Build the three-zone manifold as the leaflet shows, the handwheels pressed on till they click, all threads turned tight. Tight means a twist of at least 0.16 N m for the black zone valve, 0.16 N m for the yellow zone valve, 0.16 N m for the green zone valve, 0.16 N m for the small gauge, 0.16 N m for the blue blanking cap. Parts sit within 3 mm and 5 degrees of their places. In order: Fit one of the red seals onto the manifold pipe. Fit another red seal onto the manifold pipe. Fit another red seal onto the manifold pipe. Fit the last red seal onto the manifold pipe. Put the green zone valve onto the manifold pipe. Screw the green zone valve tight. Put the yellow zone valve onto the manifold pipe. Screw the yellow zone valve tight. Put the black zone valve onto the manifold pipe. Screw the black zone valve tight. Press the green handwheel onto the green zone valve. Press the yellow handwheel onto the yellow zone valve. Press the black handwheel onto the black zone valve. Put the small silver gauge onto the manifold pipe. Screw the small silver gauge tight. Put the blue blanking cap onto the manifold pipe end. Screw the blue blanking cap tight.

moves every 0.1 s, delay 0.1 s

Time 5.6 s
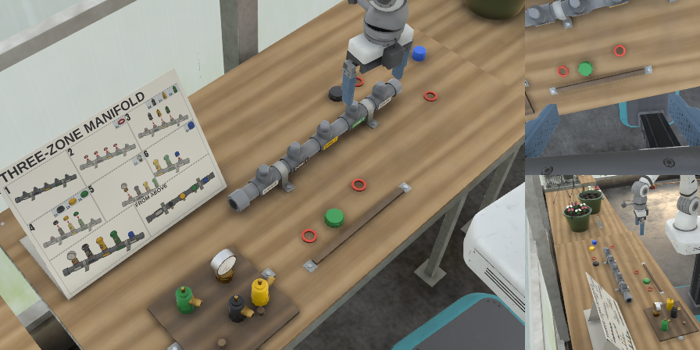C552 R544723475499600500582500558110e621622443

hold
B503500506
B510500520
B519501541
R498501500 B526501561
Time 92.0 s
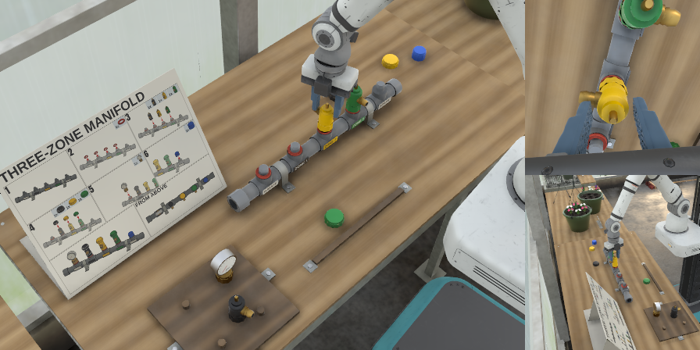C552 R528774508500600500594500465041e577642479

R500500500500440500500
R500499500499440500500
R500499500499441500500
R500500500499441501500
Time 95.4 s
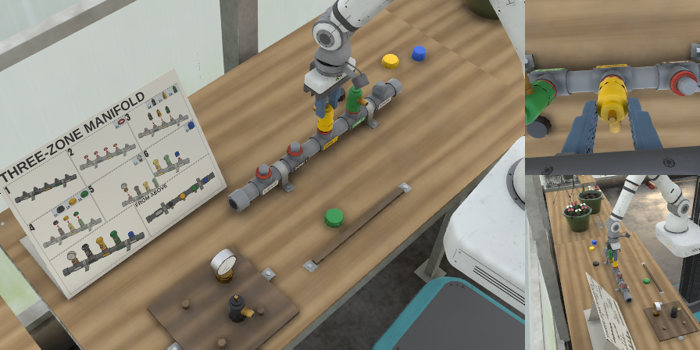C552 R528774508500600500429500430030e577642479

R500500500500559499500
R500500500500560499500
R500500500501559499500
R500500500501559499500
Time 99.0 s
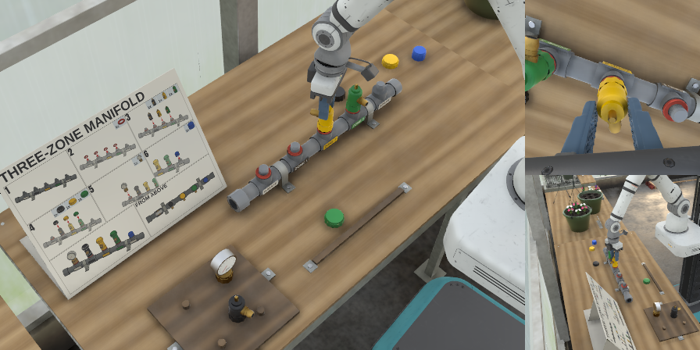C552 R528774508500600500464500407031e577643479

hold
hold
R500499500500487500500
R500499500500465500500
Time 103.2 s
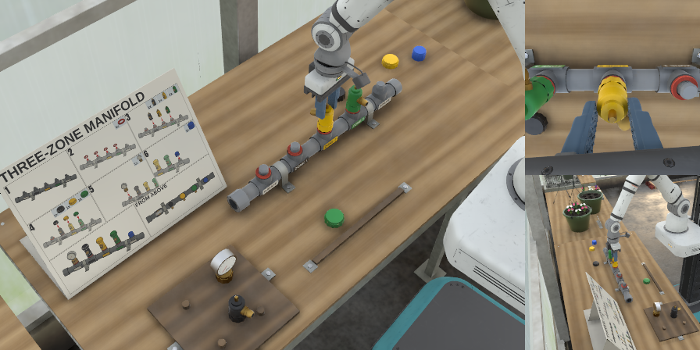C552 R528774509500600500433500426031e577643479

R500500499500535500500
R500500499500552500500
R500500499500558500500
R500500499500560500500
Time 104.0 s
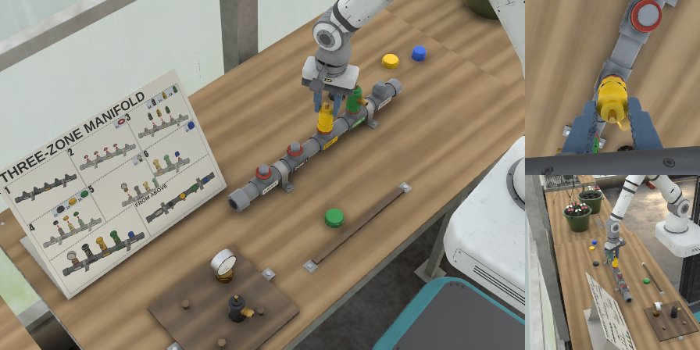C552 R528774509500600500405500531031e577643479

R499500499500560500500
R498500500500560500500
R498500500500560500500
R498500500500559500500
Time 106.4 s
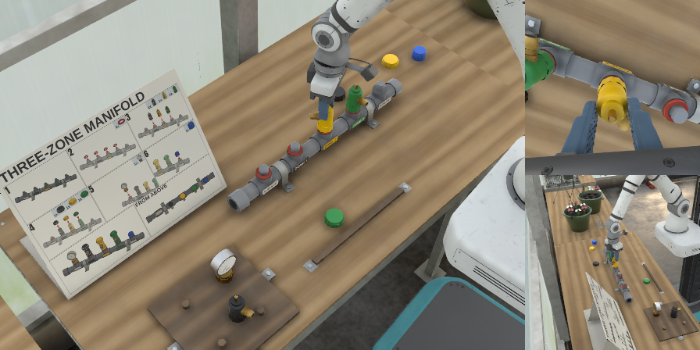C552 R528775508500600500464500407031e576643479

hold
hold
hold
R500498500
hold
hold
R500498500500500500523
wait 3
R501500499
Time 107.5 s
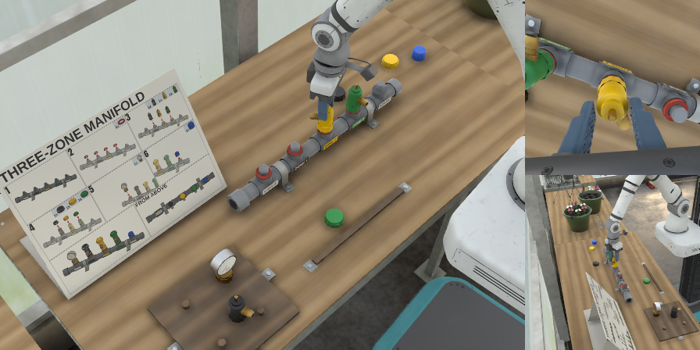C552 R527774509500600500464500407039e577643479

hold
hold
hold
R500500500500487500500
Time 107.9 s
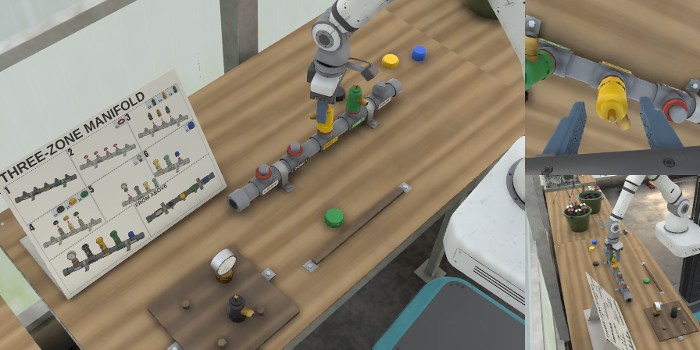C552 R528774508500600500464500407054e577643479

R500500500500465500500
R500500500500448500500
R500500500500442501500
R500500500500440501500
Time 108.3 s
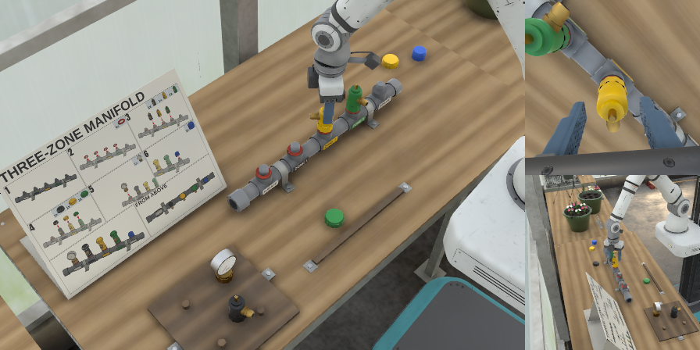C552 R528774508500600500516500401054e576643479

R500500500499440500500
R500500500499441500500
R500500500500441500500
R501499500500441500500
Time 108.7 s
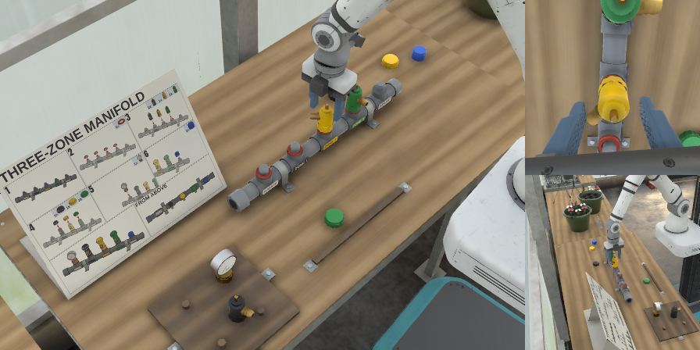C552 R527775508500600500584500446054e576643479

R500499500500440500500
R500500500499440500500
R500500500499441500500
R500500500500441500500
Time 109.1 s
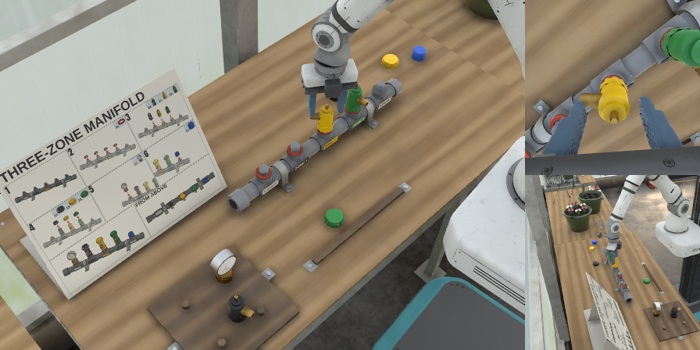C552 R527774508500600500598500518054e577643479

R500499500500441501500
R500500500499441500500
R501500500499441500500
R500500500500440500500
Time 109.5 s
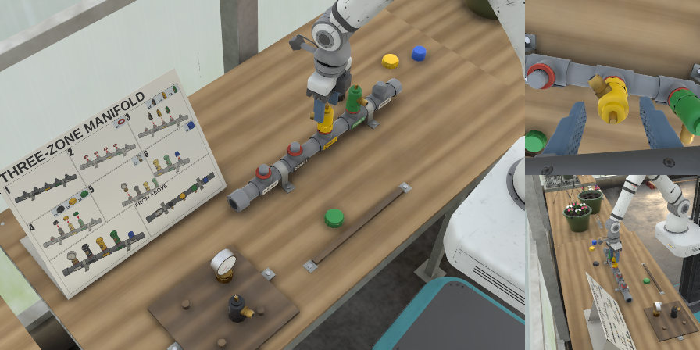C552 R527774508500600500543500590054e577643479

R500499500500440501500
R500499500500441500500
R500500500500441500500
R500500500500441500500
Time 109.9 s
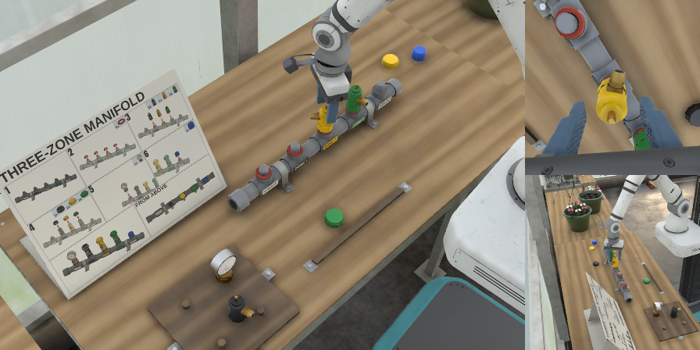C552 R528774509500600500471500596054e577643479

R500500499499441500500
R501500500499440500500
R500500500500440501500
R500500500500441501500
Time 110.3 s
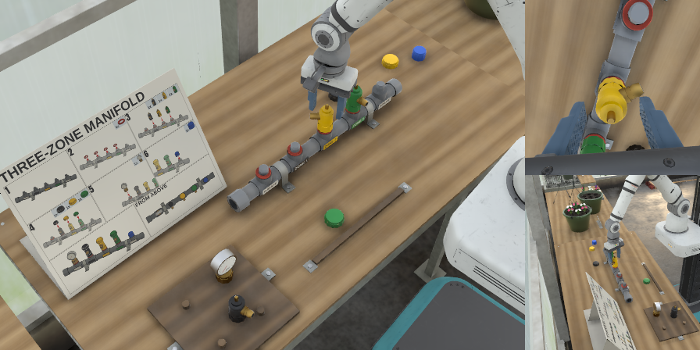C552 R528775508500600500405500531054e576643479

R500499500500441500500
R500500500500441500500
R500500500500441500500
R501501500499453500500
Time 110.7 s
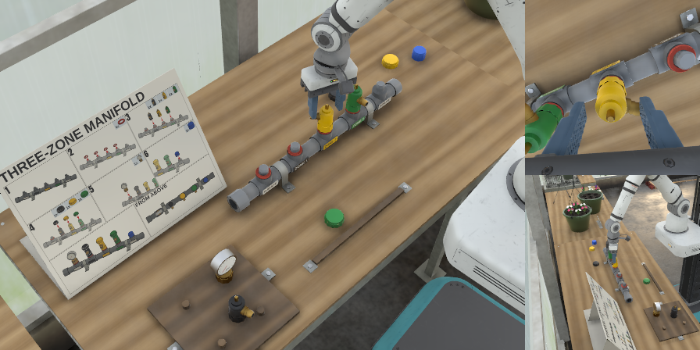C552 R527775508500600500413500450054e576643479

R501502500499475500500
R500506500
R500511500
R500511500
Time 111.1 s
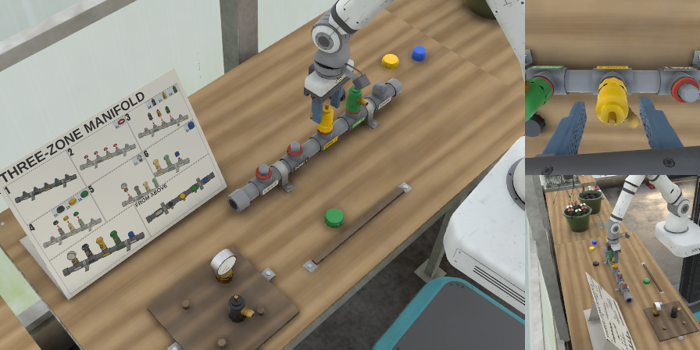C552 R528776508500600500434500425054e576643480

R500506500
hold
hold
hold
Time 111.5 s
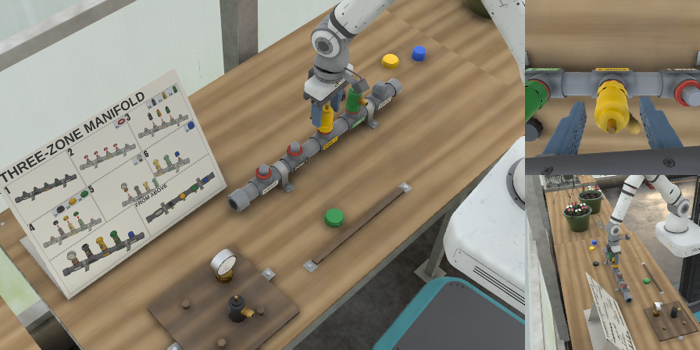C552 R528779508500600500434500425054e574645481

R500500500500500500468
hold
hold
hold
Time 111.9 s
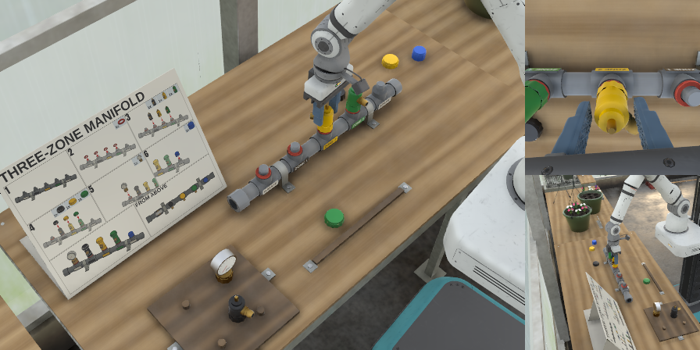C552 R528779508500600500434500425038e574645481

hold
hold
R501500500501513500500
R501500500501536500500
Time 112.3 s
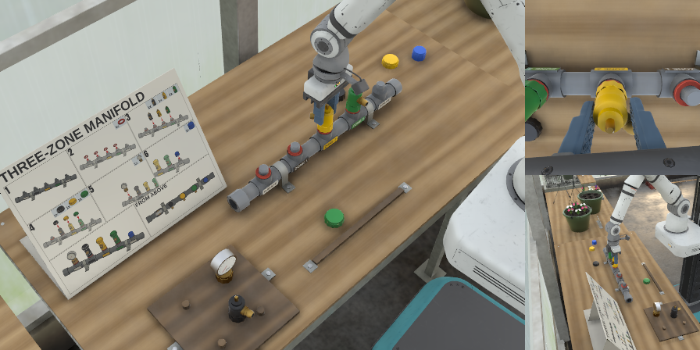C552 R527779508500600500433500426034e574645480

R501500500500554500500
R501500500500560499500
R501500499500561499500
R501500499500561499500
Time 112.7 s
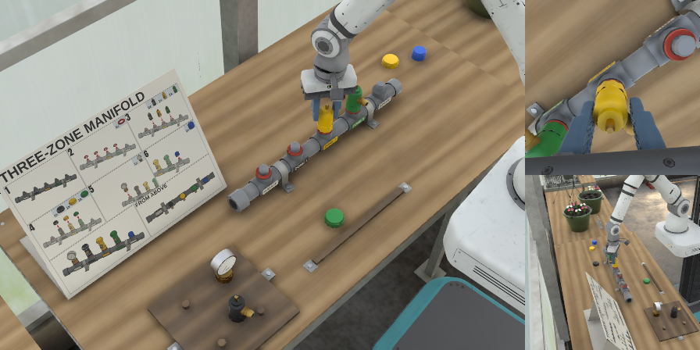C552 R527779509500600500400500491034e574645481

R501500499500561499500
R500500498500561499500
R500500498500561499500
R499500498500561499500
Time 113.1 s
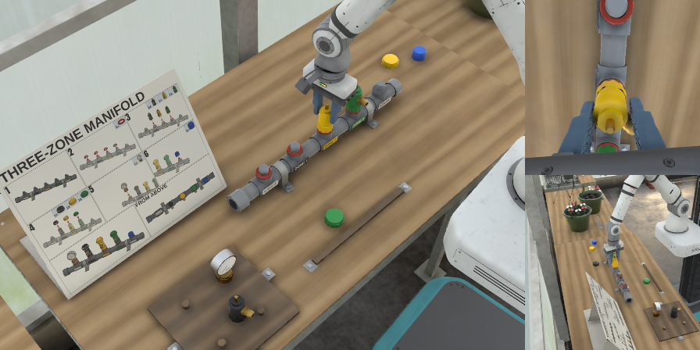C552 R528779509499600500429500570034e575645481

R499500498500561499500
R498500498500561500500
R498500498500561500500
R498500498500561500500
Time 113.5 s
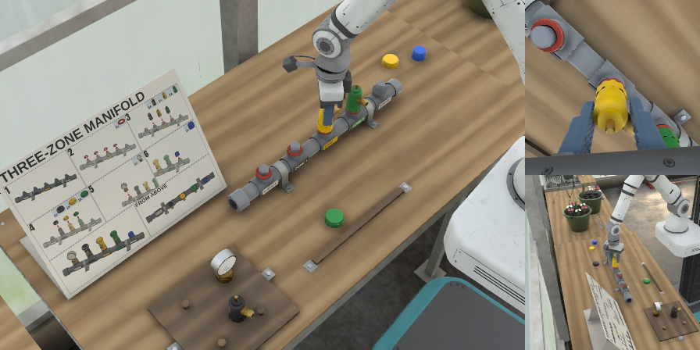C552 R528779509500600500507500600034e574645481

R497500499500561500500
R497500499501561500500
R497500500501556500500
R497500500501547500500
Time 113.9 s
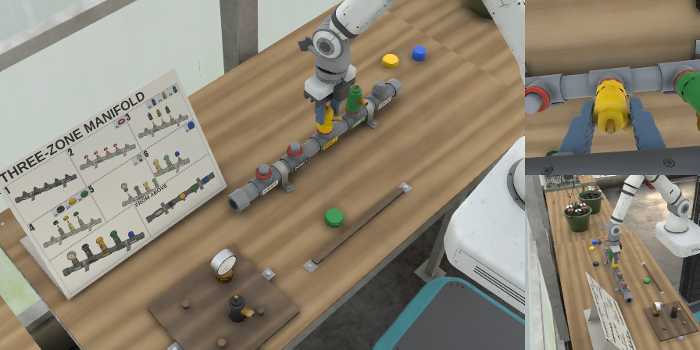C552 R528779508500600500581500559034e574645481

R497500500500538500500
R497500501500530500500
R497500501501523500500
R497500501501516500500
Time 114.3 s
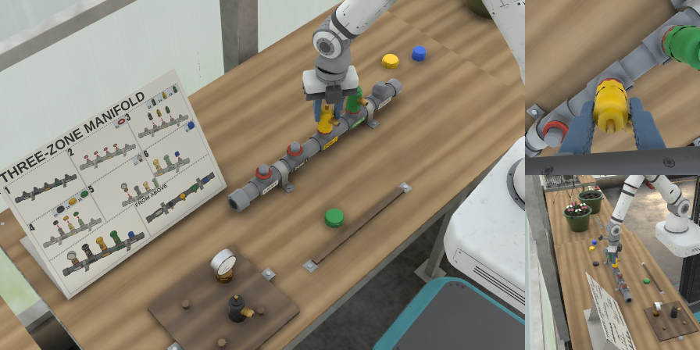C552 R528779508500600500599500513034e574645481

R497500501500509500500
hold
R497500501500503501500
hold
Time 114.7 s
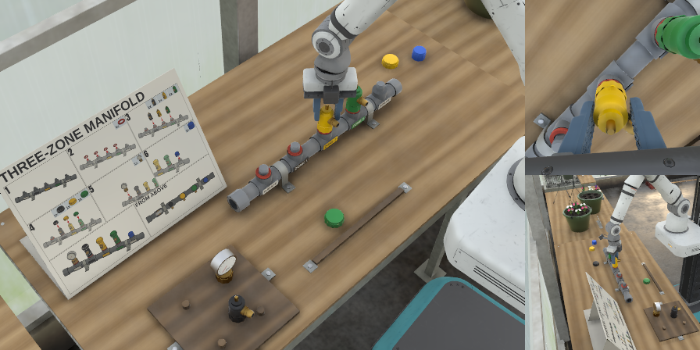C552 R528779508501600500600499504034e574645481

hold
R497499501500502501512
hold
hold
R499500500
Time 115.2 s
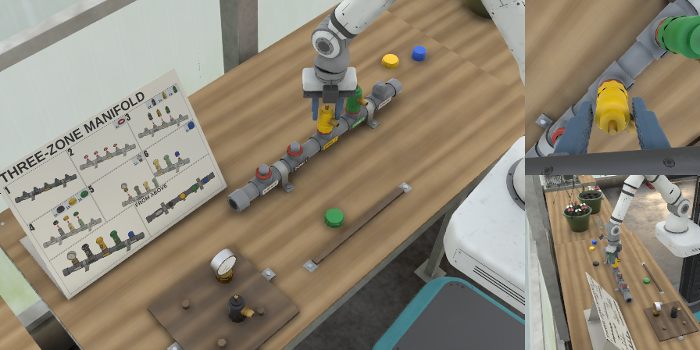C552 R528779508500600500600500503044e574645481

hold
hold
hold
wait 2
R500486500
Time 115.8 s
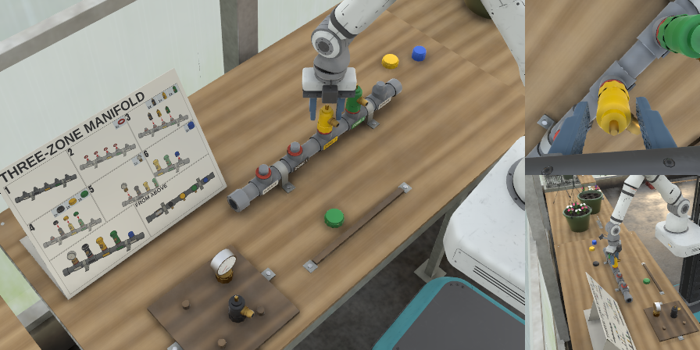C552 R528779508500600500600500502046e574645481

R499472498501499500500
R496462490501493500500
R491465478500486500500
R484480465499482500500
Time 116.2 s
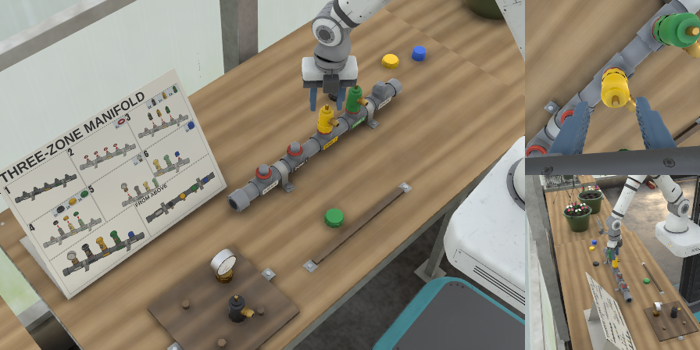C552 R527770507500600501600500505046e579640477

R480497454500482500500
R477506448500482500500
R477508447500482500500
R477508448499481500500
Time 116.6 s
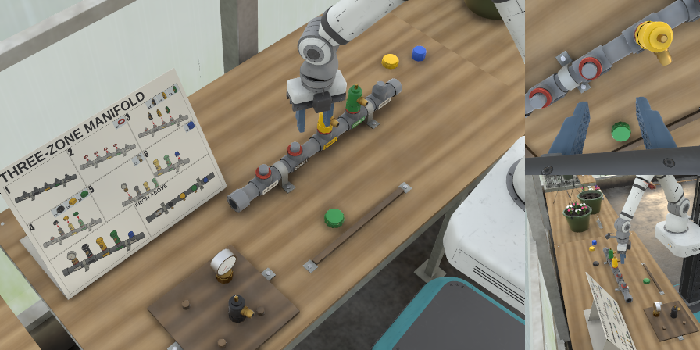C552 R518766487500600501594500534046e577638467

R477508448499481500500
R477508447499482500500
R477507447500482500500
R478508448500482500500
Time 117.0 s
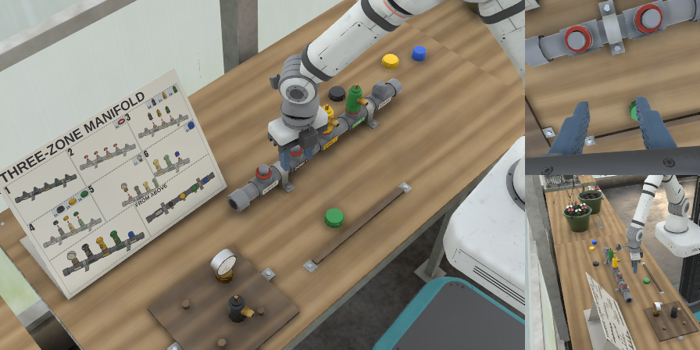C552 R509769465500600500582500557046e571640457

R477508448500482500500
R477508448499482500500
R477507448499482501500
R478507448499482501500
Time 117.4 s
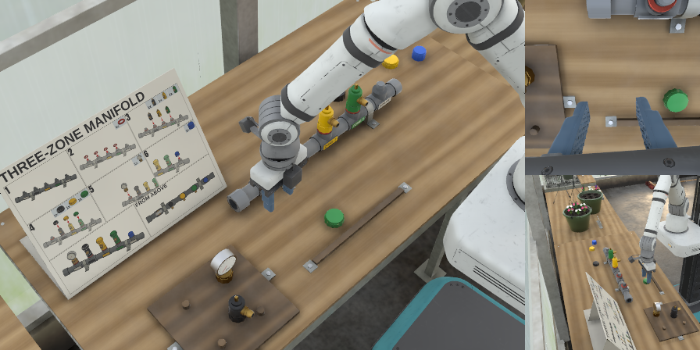C552 R500773443500600500564499577046e564645445

R477507448500482500500
R477508448500481500500
R477509448499481500500
R477508448499482500500
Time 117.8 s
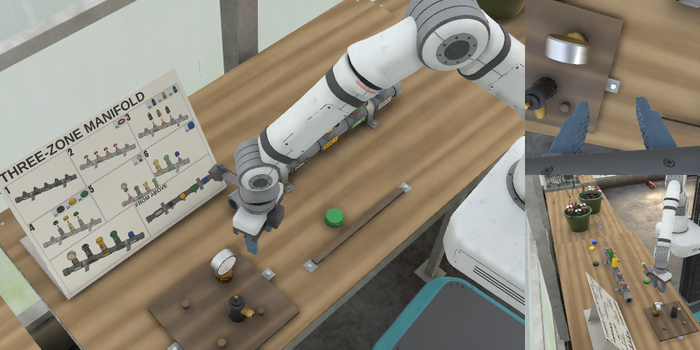C552 R491776421500600501542499591046e558652434

R478508450499483500500
R481507456500486500500
R485506466500490501500
R491503481
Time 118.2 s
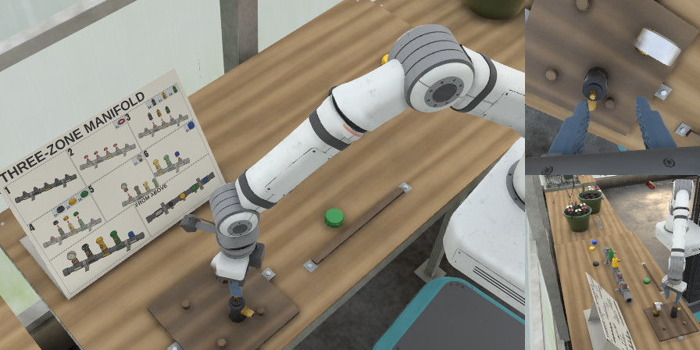C552 R483779401501600501520499598046e553662423

hold
R500500500499500500500
hold
hold
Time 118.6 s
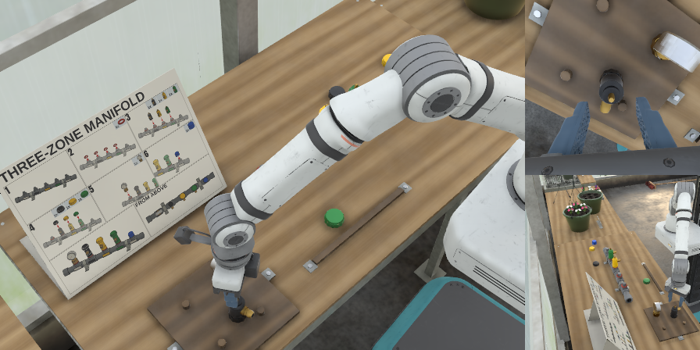C552 R482779398500600500518500598046e552664420

hold
hold
hold
R500500501
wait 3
R501511498500501500500
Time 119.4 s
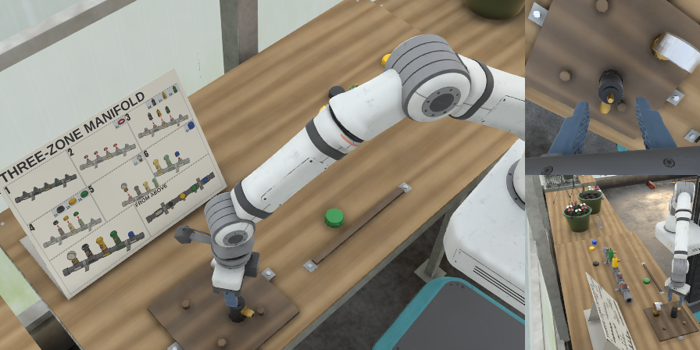C552 R481779398500600500518500598046e552664421

R501523498500502500500
R501533498500502500500
R500533499500502500500
R500527500
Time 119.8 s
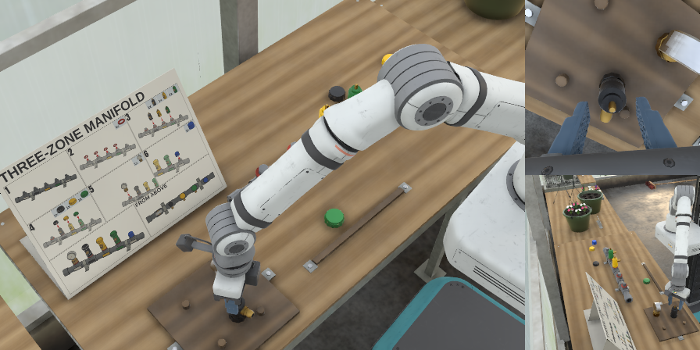C552 R482788398500600500520500598046e549669419

R500518500
R500509500
hold
hold
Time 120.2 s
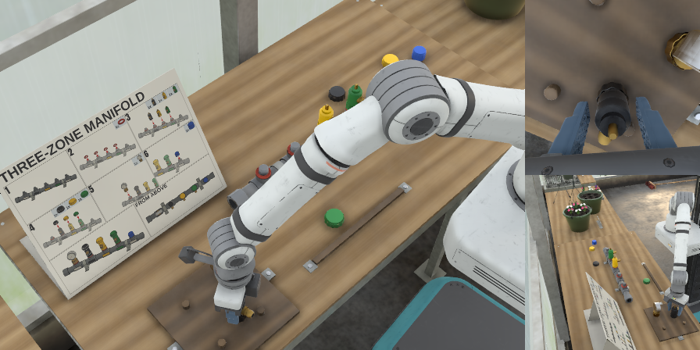C552 R482796398500600500521500598046e546674418

R501500500500500500474
hold
hold
hold
hold
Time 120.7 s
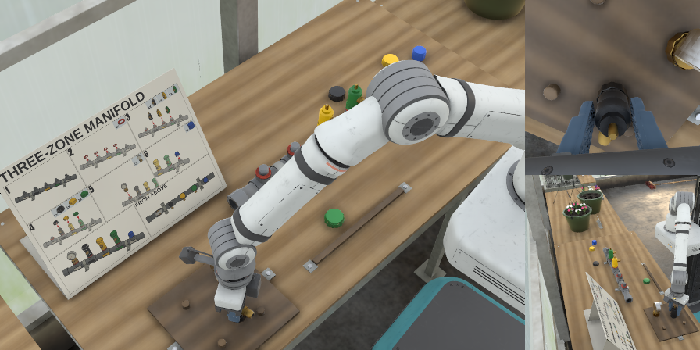C552 R482796397500600500521500598032e546674418

hold
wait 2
R500486501
R501472505
R506466520500502500500
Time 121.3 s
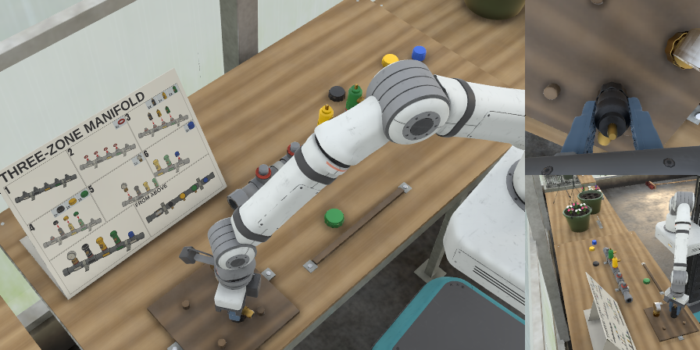C552 R482795398500600500521500598031e547673419

R512471537500503500500
R516479548500504500500
R517486552500504500500
R518490553501504499500
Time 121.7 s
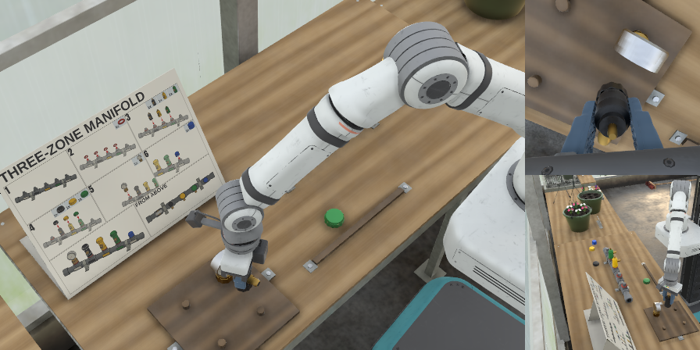C552 R486783411499600499524501597031e552661427

R517490554501504500500
R518490554500504500500
R518490554500504500500
R518490554500504499500
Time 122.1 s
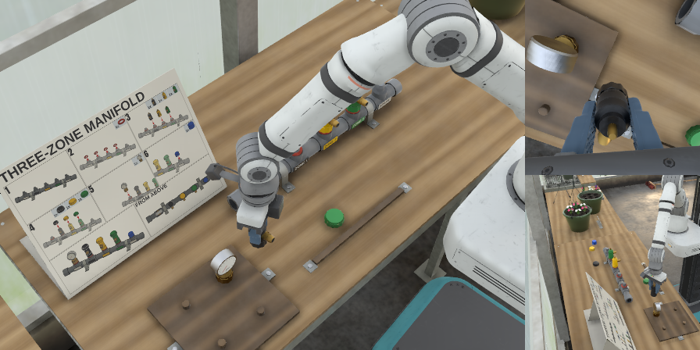C552 R492779430499600500529500596031e557653439

R517490553501504500500
R517490553501504500500
R518490553501504500500
R518491554500504499500
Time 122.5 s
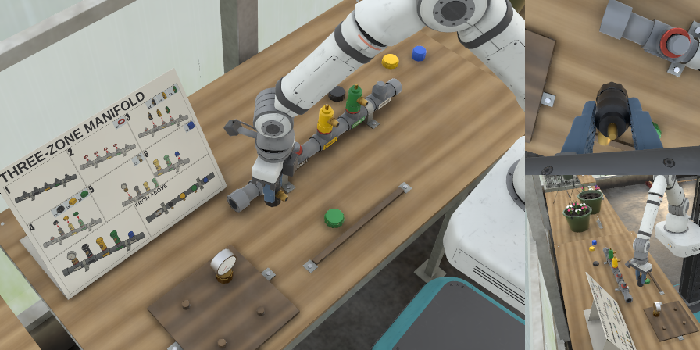C552 R499775455499600500535500594031e562648451

R518493554500504499500
R517495554500504500500
R517498552501504500500
R514504543501503500500
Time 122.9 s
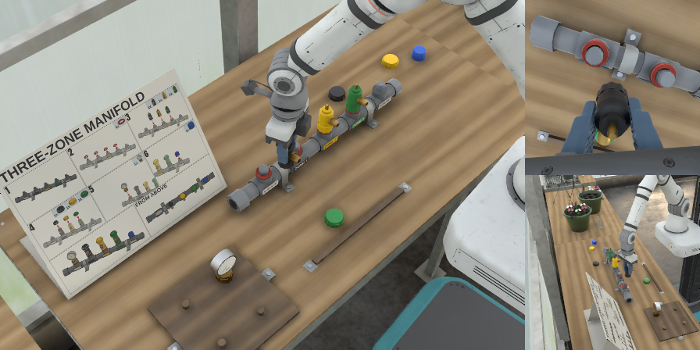C552 R505772475500600500540500592031e567645463

R510509531500502500500
R505508516
R502503506
hold
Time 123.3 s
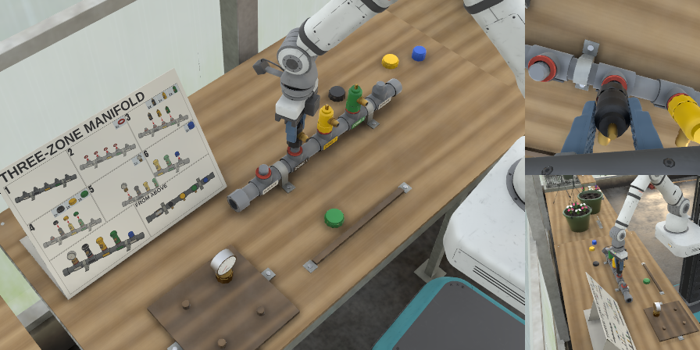C552 R510774492500600499544501590031e568646470

hold
hold
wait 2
R500499499
hold
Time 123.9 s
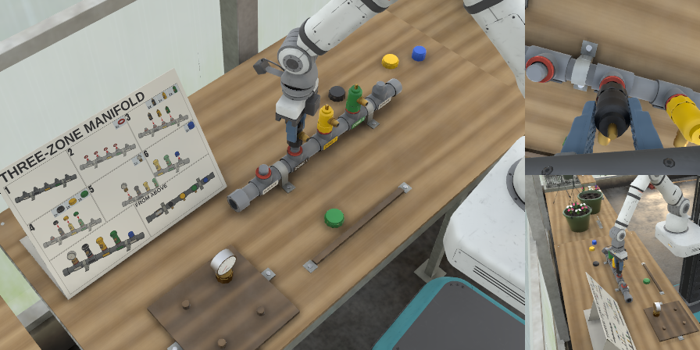C552 R510775492500600500544500590031e568646470

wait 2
R501502499
R501504499
R501506499
R500507500
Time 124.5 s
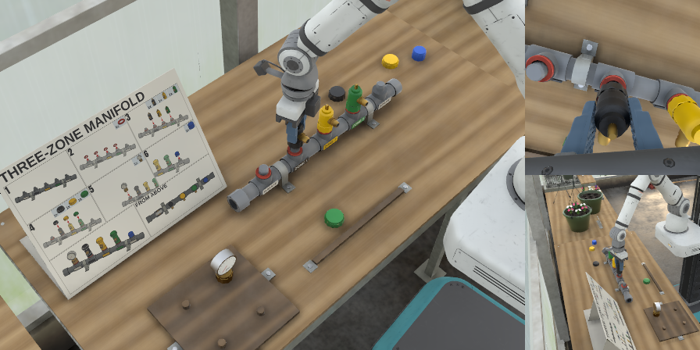C552 R511775492500600500544500590031e567647470

R500509500
R500510500
R501507499
R500503499500500500500
